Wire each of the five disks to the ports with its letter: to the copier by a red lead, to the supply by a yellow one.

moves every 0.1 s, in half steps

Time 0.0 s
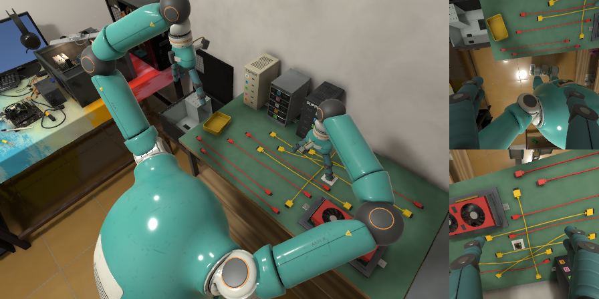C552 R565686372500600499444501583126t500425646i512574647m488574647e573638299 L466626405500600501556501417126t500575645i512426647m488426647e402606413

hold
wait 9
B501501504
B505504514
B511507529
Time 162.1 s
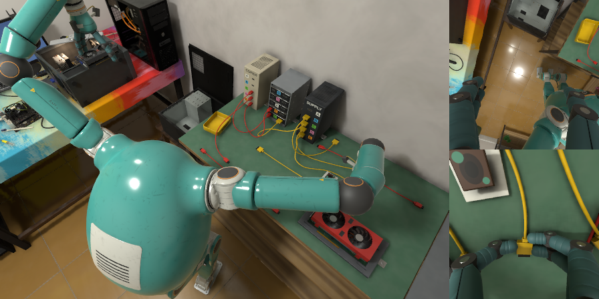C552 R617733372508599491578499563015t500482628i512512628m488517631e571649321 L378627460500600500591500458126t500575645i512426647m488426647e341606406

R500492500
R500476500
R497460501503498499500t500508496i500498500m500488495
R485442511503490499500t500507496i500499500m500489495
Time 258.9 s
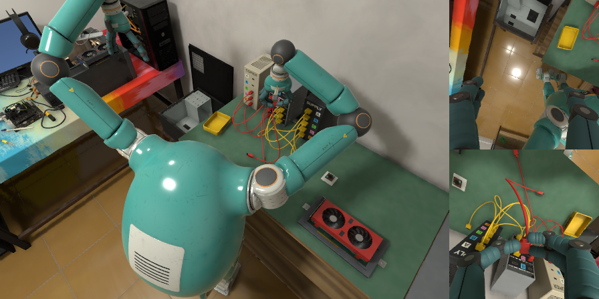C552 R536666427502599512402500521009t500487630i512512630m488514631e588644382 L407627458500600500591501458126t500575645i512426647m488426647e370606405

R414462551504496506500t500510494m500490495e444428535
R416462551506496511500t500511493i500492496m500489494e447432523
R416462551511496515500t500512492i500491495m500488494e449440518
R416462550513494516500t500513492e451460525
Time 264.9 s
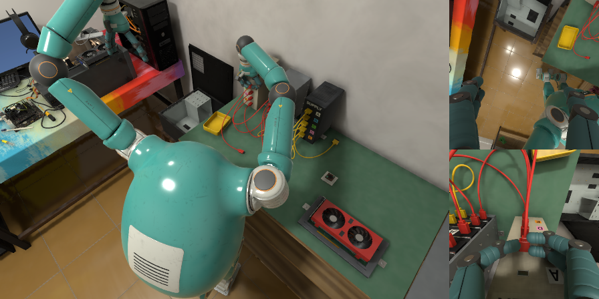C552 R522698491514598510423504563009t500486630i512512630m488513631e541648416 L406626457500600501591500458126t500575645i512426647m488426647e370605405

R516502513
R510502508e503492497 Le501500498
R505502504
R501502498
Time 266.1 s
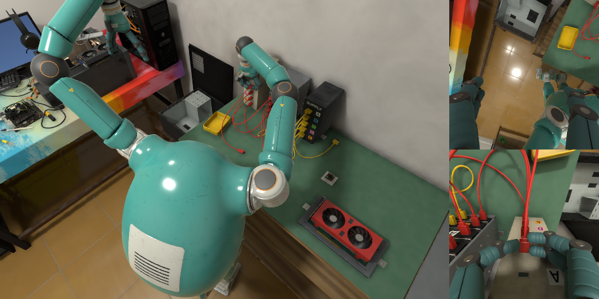C552 R521698490515598511423504564011t500485630i512513630m488514632e543647416 L407627458500600500591500458126t500575645i512426647m488426647e370605405

Rt500497500i500503500m500503500
Rt500496500i500504500m500504500
Rt500493500i500507500m500507499
R500500500m500505499
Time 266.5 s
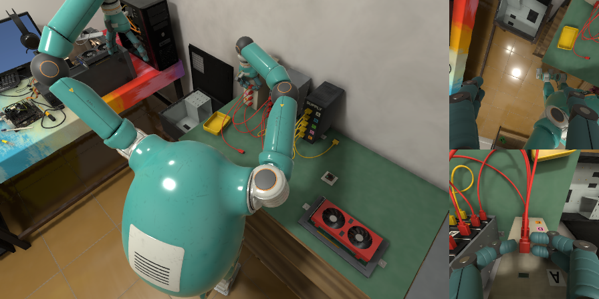C552 R522698490515598511423504564022t500480630i512518630m488519631e543647416 L407627458500600500591500458126t500575645i512426647m488426647e370605405

Rt500497499
hold
hold
R492488492
R484472482
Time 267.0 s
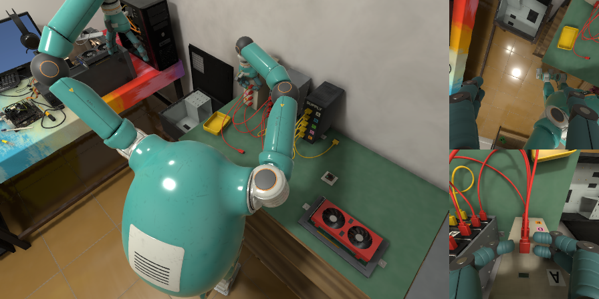C552 R521697490515598511423504564026t500478629i512521630m488521631e543646415 L407627458500600500591500458126t500575645i512426647m488426647e370605405

R476460464500508500500
R471456445499522502500
R473470426499538502500e533466477
R476490412498552504500
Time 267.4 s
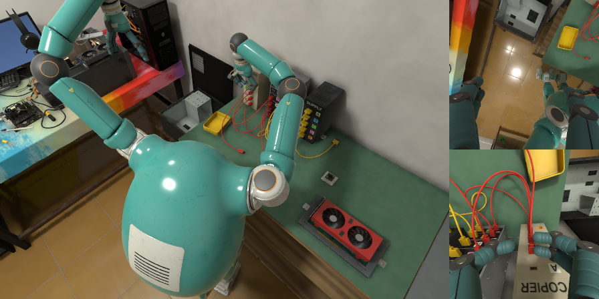C552 R515689478516598509435503576026t500478629i512521630m488521631e548640412 L407627458500600500591500458126t500575645i512426647m488426647e370605405

R478508406498558504500
R480520407498560504500
R481532410498560504500e540496478
R481540412500558504500
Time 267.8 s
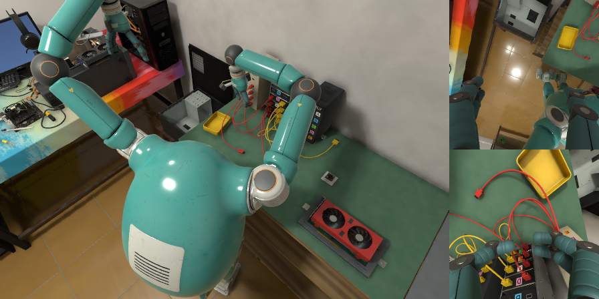C552 R511693457516599502473502596026t500478629i512521630m488521631e558638407 L407627458500600500591500458126t500575645i512426647m488426647e370605405

R482546414500556504500
R484550415498554504500
R483550417499554502500
R483548417501554503500e518500488
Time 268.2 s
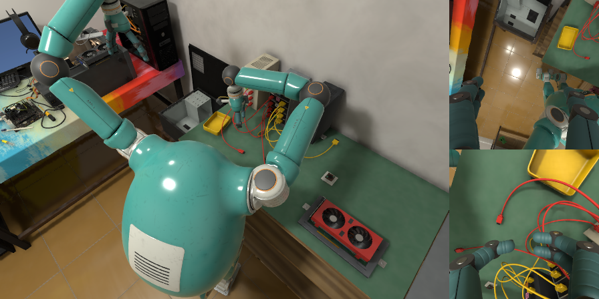C552 R507703438514599497515501599026t500478629i512521630m488521631e564639404 L407627458500600500591500458126t500575645i512426647m488426647e370605405

R483554421501552503500
R485560427501548503500
R489566448501536503500
R494566474499518502500
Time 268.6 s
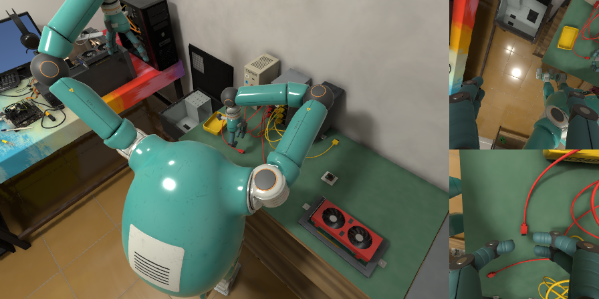C552 R504715424511599495545500589026t500478629i512521630m488521631e567642403 L407627458500600500591500458126t500575645i512426647m488426647e370605405

R498558490500506500500
R501542498500502500500
R500522500
R499508502
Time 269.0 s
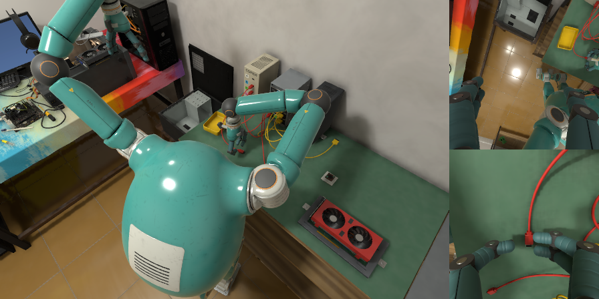C552 R503726421511599494550500587026t500478629i512521630m488521631e566648405 L407627458500600500591500458126t500575645i512426647m488426647e370605405

hold
hold
R510510502500504500500
R517522505500506500500
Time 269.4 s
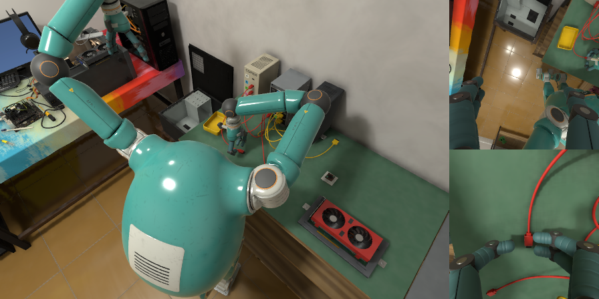C552 R504727422511599494551500586026t500478629i512521630m488521631e567649405 L407627458500600500591500458126t500575645i512426647m488426647e370605405

R516528504500504500500
R507526503500502500500
R502522501
R500516500
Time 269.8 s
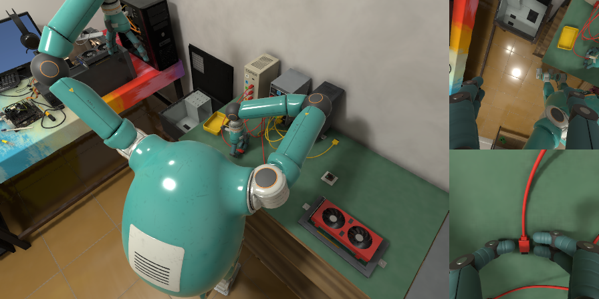C552 R506733422510599493552500585026t500478629i512520630m488521631e568652405 L407627458500600500591500458126t500575645i512426647m488426647e370605405

hold
Ri500501502
Rt500509501i500493502m500491500
Rt500502500i500500501m500498499
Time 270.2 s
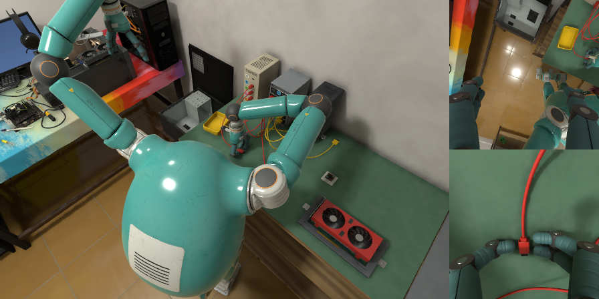C552 R506733422510599494553500585023t500480629i512519629m488520631e568652405 L407627458500600500591500458126t500575645i512426647m488426647e370605405

Rt500506497i500496499m500494497
Rt500510494i500493497m500492495
Rt500511494i500491497m500491495
R498502499500500500500t500508496m500493497
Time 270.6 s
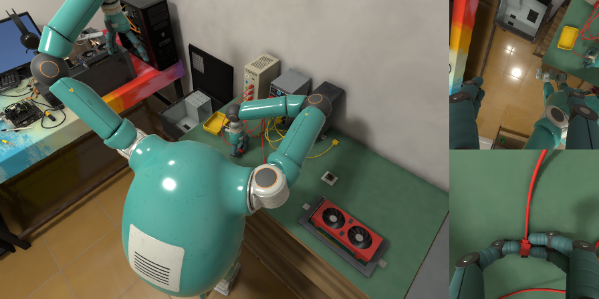C552 R506733422510599494552500585010t500487627i512514627m488515628e568653405 L407627458500600500591500458126t500575645i512426647m488426647e370605405

Rt500508496i500495499m500491497
R500502500t500509496
Ri500494499m500490497
R500500500t500509496m500490496
